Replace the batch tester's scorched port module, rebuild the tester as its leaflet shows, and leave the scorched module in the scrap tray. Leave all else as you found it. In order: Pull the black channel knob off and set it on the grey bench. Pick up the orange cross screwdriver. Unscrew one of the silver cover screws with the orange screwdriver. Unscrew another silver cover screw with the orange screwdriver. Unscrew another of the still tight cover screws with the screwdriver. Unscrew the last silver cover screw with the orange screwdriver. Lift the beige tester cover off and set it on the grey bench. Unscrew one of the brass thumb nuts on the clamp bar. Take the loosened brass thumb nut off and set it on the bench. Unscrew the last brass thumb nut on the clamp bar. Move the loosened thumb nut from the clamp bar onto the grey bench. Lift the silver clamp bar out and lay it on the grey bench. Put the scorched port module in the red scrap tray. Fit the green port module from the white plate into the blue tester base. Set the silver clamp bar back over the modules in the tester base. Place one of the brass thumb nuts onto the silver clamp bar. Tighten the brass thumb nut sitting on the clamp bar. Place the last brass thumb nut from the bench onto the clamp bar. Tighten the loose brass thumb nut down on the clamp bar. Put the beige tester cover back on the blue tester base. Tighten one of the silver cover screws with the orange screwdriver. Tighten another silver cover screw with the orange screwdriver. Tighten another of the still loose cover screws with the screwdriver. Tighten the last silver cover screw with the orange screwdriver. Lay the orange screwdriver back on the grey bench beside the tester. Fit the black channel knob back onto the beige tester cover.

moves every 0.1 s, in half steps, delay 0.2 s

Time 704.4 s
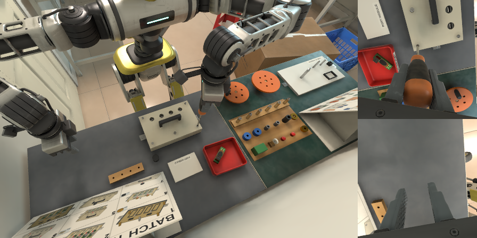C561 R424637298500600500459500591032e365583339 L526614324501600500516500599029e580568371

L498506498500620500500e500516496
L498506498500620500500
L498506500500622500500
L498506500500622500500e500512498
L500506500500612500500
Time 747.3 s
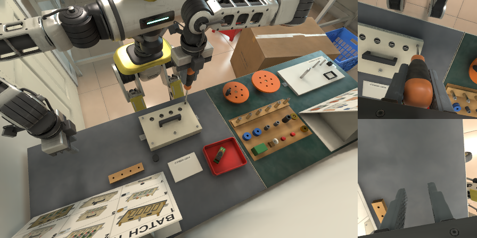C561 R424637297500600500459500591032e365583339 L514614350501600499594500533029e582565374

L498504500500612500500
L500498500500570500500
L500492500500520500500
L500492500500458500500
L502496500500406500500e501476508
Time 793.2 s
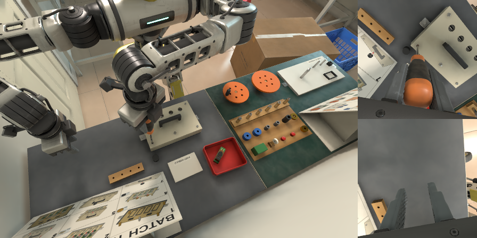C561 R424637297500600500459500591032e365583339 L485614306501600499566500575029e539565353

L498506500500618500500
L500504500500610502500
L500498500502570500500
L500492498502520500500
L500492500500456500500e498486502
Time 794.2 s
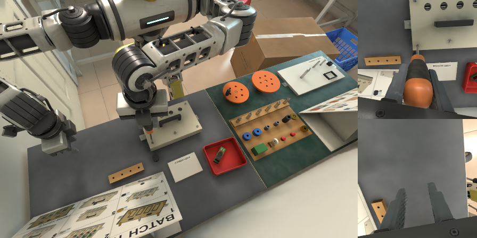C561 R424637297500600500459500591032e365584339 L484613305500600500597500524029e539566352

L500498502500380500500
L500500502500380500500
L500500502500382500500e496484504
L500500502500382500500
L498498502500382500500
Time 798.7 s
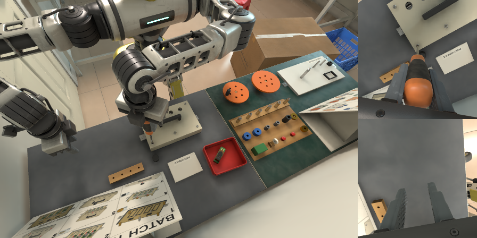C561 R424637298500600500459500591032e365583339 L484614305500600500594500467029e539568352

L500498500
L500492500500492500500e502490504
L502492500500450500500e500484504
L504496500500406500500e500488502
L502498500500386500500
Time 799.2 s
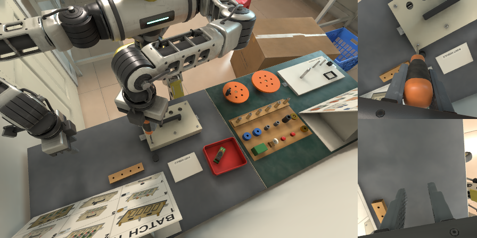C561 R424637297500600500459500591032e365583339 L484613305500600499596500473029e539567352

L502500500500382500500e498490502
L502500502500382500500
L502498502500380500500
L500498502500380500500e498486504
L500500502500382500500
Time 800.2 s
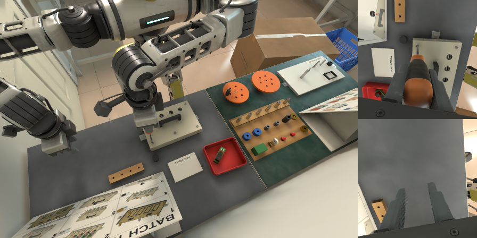C561 R424637297500600500459500591032e365583339 L484613306500600500466500594029e538561354

L498500500500382500500
L498498500500380500500e494482506
L500500500500380500500
L498498500500382500500e493482508
L498500500500382500500
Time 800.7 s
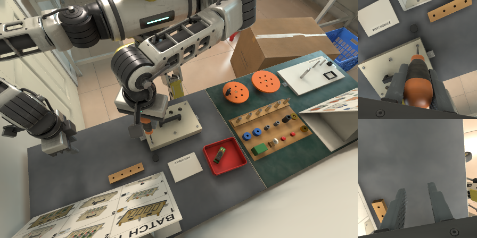C561 R424637297500600500459500591032e365583339 L484613306500600501401500510029e537557355

L498500498500380500500e489478509
L498500500500380500500
L500498498498382500500
L500500498498390500500e489480509
L500506500500430500500
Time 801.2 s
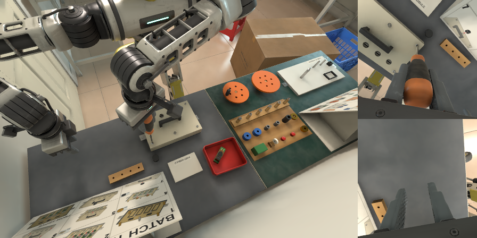C561 R424637297500600500459500591032e365583339 L484613306500600501447500415029e534552357

L500512500500484500500
L500510500500546500500
L502508500500594500500
L502506500500616500500e513520491
L502506500500620500500
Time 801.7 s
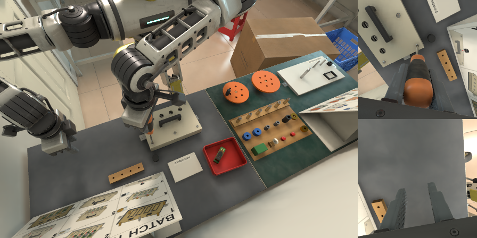C561 R424637298500600500459500591032e365583339 L484614306500600500463500407029e533551357

L502506500500622500500e509518493
L502506500500622500500
L502506500500620500500
L502506500500620500500e508518495
L502506498500622500500
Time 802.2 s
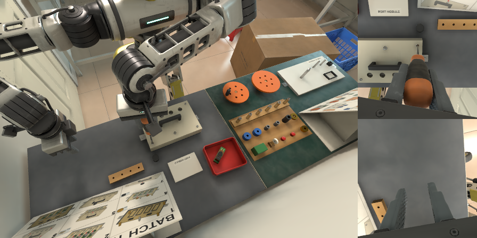C561 R424637298500600500459500591032e365583339 L484614306500600501400500492029e536556355

L502506498500622500500
L502506498500622500500e506518494
L502506498500622502500
L500506498500620500500e504514496
L500506496500620500500
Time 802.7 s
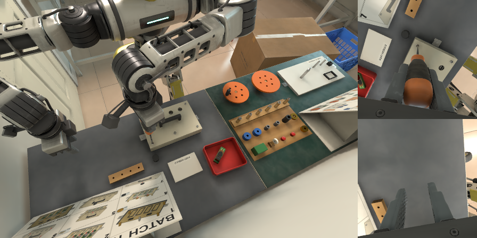C561 R424637298500600500459500591032e365583339 L484614306501600500450500587029e538561354

L500506496500622500500
L500506498500622502500e504516494
L500506498500620502500
L498506498500620500500e500512496
L498506498500622500500
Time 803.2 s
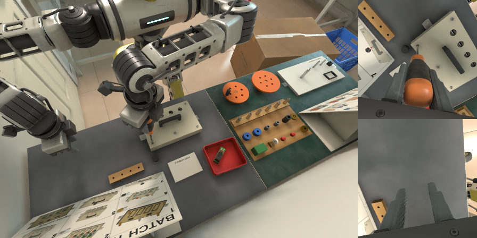C561 R424637297500600500459500591032e365583339 L485614306501600499556500583029e539564353

L498506498500622500500
L498506498502622500500e502510500
L498504500500612500500
L500498500500572500500
L500492500500520500500
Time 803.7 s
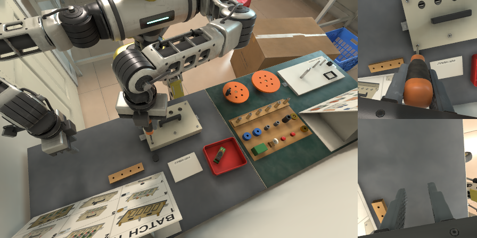C561 R424637297500600500459500591032e365583339 L484614305500600499599500487029e539567352

L502492500500456500500
L502496500500406500500e498488502
L502498500500384500500
L502498500500382500500
L502500502500382500500e502488504
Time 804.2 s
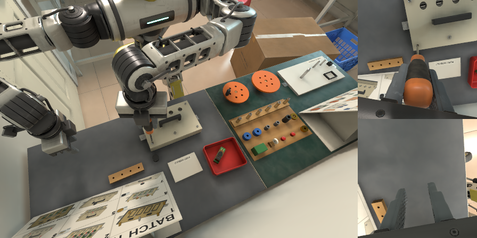C561 R424637297500600500459500591032e365583339 L484613305500600499599500513029e539566352

L502500502500382500500
L500498502500380500500e498486504
L500500502500380500500
L500500502500382500500e496484504
L500500502500382500500
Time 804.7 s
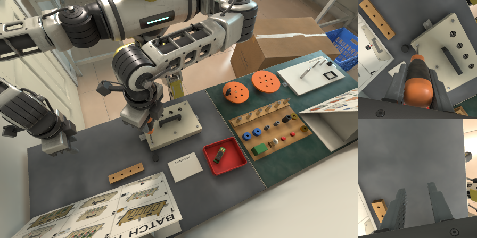C561 R424637297500600500459500591032e365583339 L485613306501600500532500595029e539563353

L498498502500380500500
L498500502500380500500e496484506
L498500500500382500500
L498500500500382500500
L498498500500382500500e495482508
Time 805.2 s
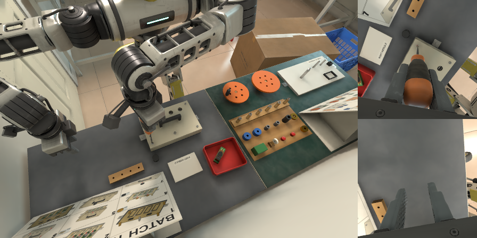C561 R424637297500600500459500591032e365583339 L484613306501600500429500570029e538560354

L500500500500380500500
L498498500500380500500e493480508
L498500500500382500500
L498500498498382500500e491480509
L498500500500382500500
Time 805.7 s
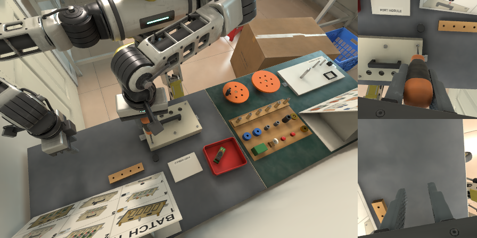C561 R424637297500600500459500591032e365583339 L484613306500600501406500466029e536555356

L498498500500382500500e489480509
L500500498500388500500
L500508498500430500500
L500512498498476500500
L500508500
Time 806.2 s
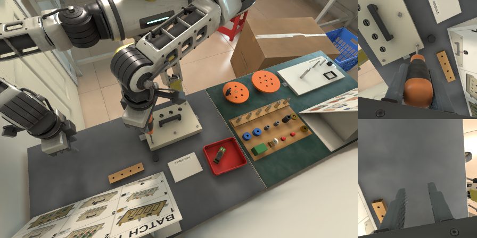C561 R424637297500600500459500591032e365583339 L484613306499600501482500402029e533550358

L500506500500500500500
hold
hold
L500506500500550500500e504506498
L502506500500600500500
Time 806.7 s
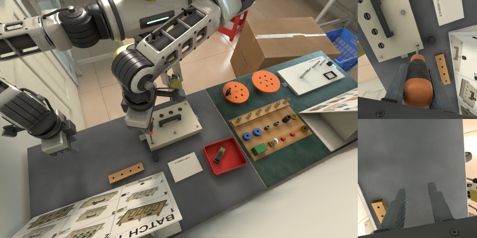C561 R424637297500600500459500591032e365583339 L484614306499600500487500401029e533551358

L502506500500620500500
L502506500500622500500e513520493
L502506500500622500500
L502506500500620500500
L502506500500620500500e509518493
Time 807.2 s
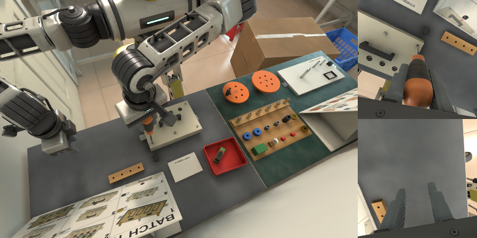C561 R424637298500600500459500591032e365583339 L484614306500600501413500450029e535554356

L502506498500622500500
L502506498500622500500e506518494
L502506498500622502500
L502506498500622502500e508516495
L502506498500622502500
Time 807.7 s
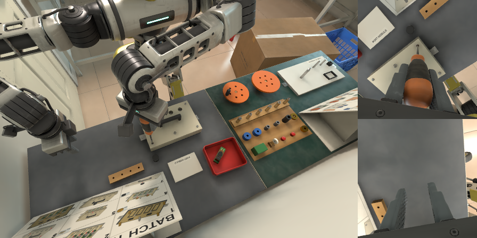C561 R424637298500600500459500591032e365583339 L484614306501600501417500556029e537559354

L500506498500622500500
L500506498500622500500e502516496
L500506498500620500500
L500506498500620502500
L500506498500622502500e504514494
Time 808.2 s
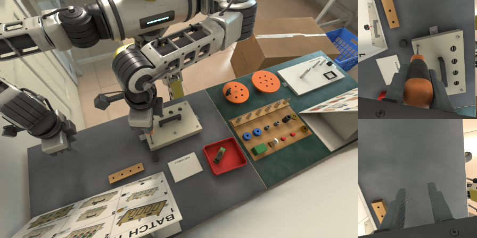C561 R424637298500600500459500591032e365583339 L485614306501600500514500599029e538563353

L498506498500622500500
L498506498500622500500
L498506498502622500500e500512498
L498506498502622500500
L498504500500612500500
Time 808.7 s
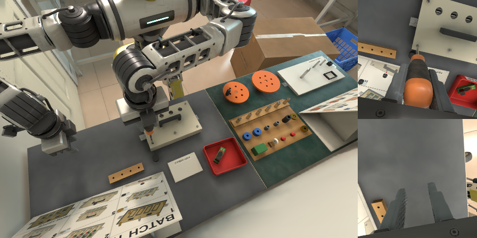C561 R424637297500600500459500591032e365583339 L484614305500600499595500530029e539566352

L500498500500572500500
L500492500500520500500
L502492500500456500500e502488504
L502496500500406500500e500484504
L502498500500386500500
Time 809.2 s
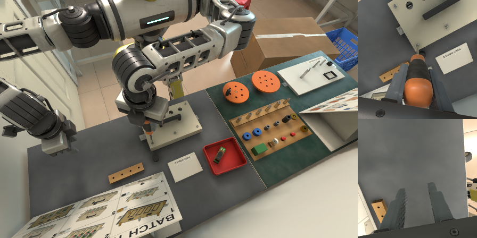C561 R424637297500600500459500591032e365583339 L484613305500600499596500473029e539568352

L502498500500382500500
L502500502500380500500e500486504
L502500502500380500500
L500498502500382500500
L500500502500382500500e498486504
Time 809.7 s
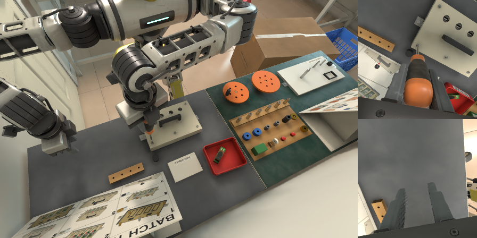C561 R424637297500600500459500591032e365583339 L485613306501600499570500572029e539565353

L500500502500382500500
L500500502500380500500
L498500502500380500500e496486504
L500500500500382500500
L498498502500382500500e496482506
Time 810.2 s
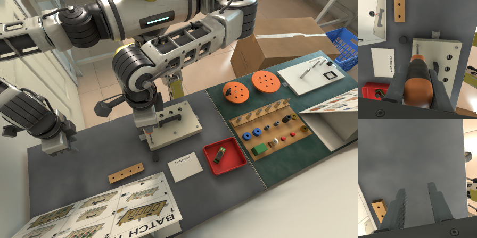C561 R424637297500600500459500591032e365583339 L484613306500600500466500594029e538562353

L498500502500380500500
L498498500500380500500e493482508
L498500500500382500500
L498498500500382500500
L498500500500382500500e491480507
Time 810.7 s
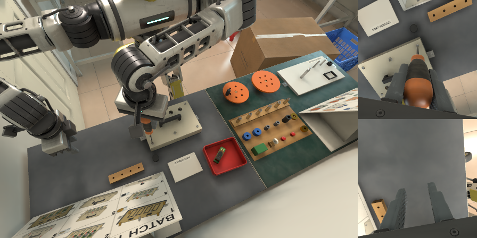C561 R424637297500600500459500591032e365583339 L484613306500600501401500510029e537557355

L500500498500380500500
L498500498500380500500
L498500498500382500500e487478509
L500500498500390500500
L500504500498430500500
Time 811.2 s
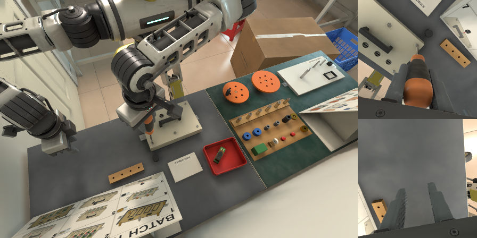C561 R424637297500600500459500591032e365583339 L484613306499600501447500415029e535553357

L500512500498484500500
L502510500500546500500
L502508500500594500500e509516493
L502506500500616500500e509518493
L502506500500620500500
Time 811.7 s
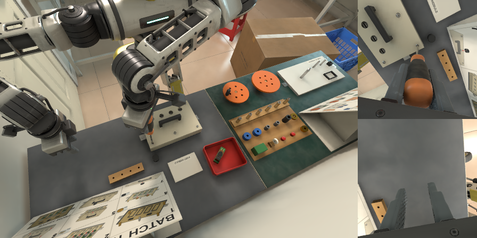C561 R424637298500600500459500591032e365583339 L484614306499600500463500407029e534551357

L502506500500620500500
L502506500500622500500e509518493
L502506500500622500500
L502506500498622500500
L502506498500622500500e506518494
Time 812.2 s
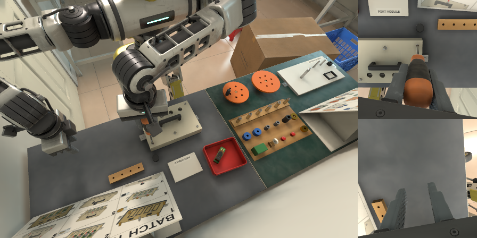C561 R424637297500600500459500591032e365583339 L484614306500600501400500493029e536556355

L502506498500620500500
L500506498500620500500
L502506498500622500500e504516494
L502506496500622502500
L500506498500620502500
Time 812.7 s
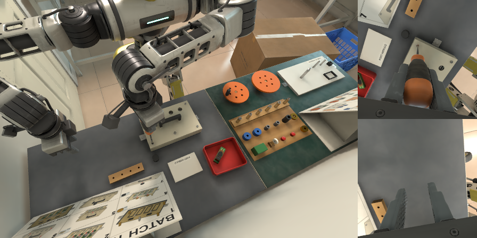C561 R424637298500600500459500591032e365583339 L484614306501600500450500586029e538561354

L498506498500620500500e502514496
L498506498500622500500
L498506498500622500500
L500506498502622502500e502514496
L498506498502622502500
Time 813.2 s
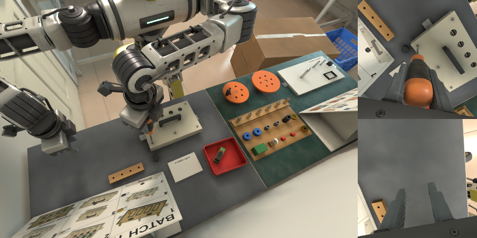C561 R424637298500600500459500591032e365583339 L485614306501600499556500583029e539564353

L498506500500620500500
L498506500500620500500e502510498
L498504500502614500500
L500498500502572500500
L500492500
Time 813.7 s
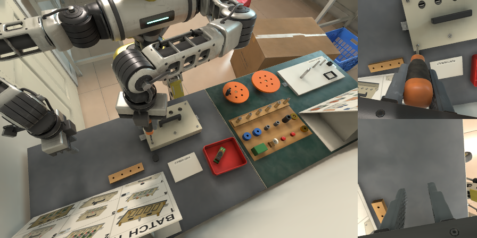C561 R424637298500600500459500591032e365583339 L484615305500600499599500487029e539567352

L500492500500506500500
L500496500500502500500
hold
hold
L502500500500450500500
L502500500500400500500e500490502
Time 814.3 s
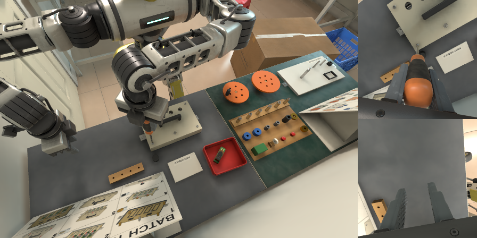C561 R424637297500600500459500591032e365583339 L484613305500600499594500466029e539568352

L502498502500382500500
L502498500500382500500e500486504
L502500500500382500500
L500500500500382500500
L500500502500382500500e500486504
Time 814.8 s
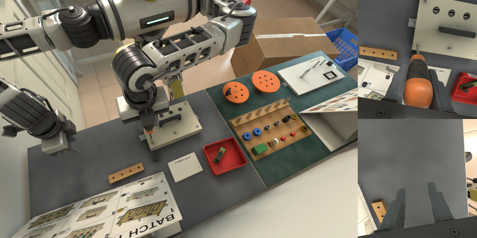C561 R424637297500600500459500591032e365583339 L484613306500600500589500545029e539565353

L500500504500380498500
L500498502500380500500
L500500502500382500500e498486504
L500500502500382500500
L498498502500380500500e496482506
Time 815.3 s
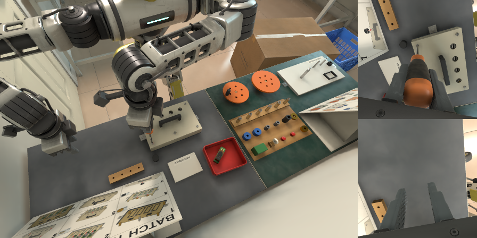C561 R424637297500600500459500591032e365583339 L484613306501600500499500600029e538563353

L498498502500380500500
L498500500500382500500e494482506
L498500500500382500500
L498500500500380500500
L500500500500380500500e493482508
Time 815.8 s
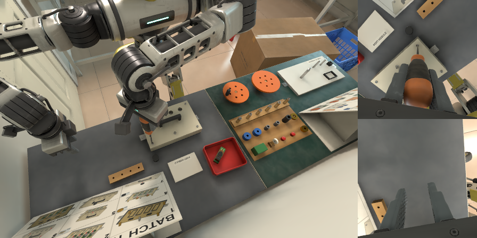C561 R424637297500600500459500591032e365583339 L484613306500600501410500543029e537558355

L498498500500382500500
L498498498500382500500e489480509
L498500498500382500500
L500500498498382500500
L500500498498388500500e489478509
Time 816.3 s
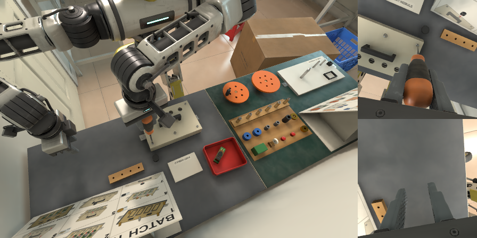C561 R424637297500600500459500591032e365583339 L484613306500600501422500437029e535553356

L500506500500430500500
L500512500500482500500
L500510502500542500500
L502506500500586500500
L502506500500606500500e511518493
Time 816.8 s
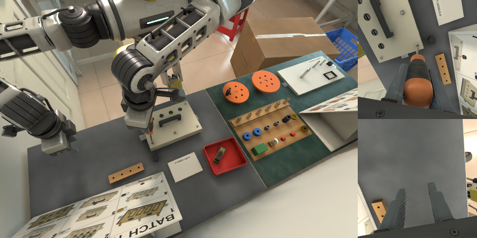C561 R424637297500600500459500591032e365583339 L484614306499600500485500401029e533550358

L502506500500610500500
L502506500500612500500
L502506500500612500500e509518493
L502506500500610500500
L502506500498610500500
